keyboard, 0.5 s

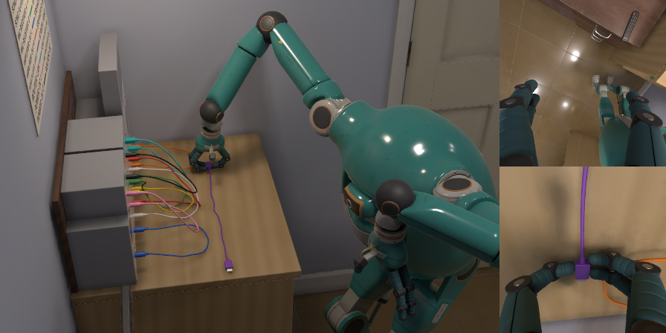R -145 1305 1817, -9 98 15, -98 -7 -19, 17, tips 0 -18 129, 12 15 130, -12 16 131. L 258 1043 1027, 0 100 0, -53 0 85, 126, tips 0 75 145, 12 -74 147, -12 -74 147. Base. Camera 1305, -1 58 81, 100 1 0

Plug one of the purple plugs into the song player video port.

R> e1 thumb 0 -3 0 index 0 -6 0 middle 0 4 0
